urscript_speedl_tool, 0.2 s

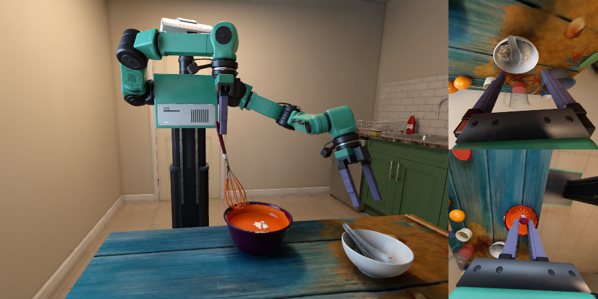R -4 52 613, -2 100 0, -13 0 99, 17. L 376 229 568, 21 89 -40, 88 0 47, 80. Camera 398, 0 17 99, 100 0 0

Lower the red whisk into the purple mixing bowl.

speedl(in_tool([-0.104, -0.001, 0.022, 0.00, -0.11, 0.00]), a=5) # right
rq_move(254) # right
speedl(in_tool([0.000, 0.000, 0.000, 0.00, 0.00, 0.00]), a=5) # left
rq_move(0) # left
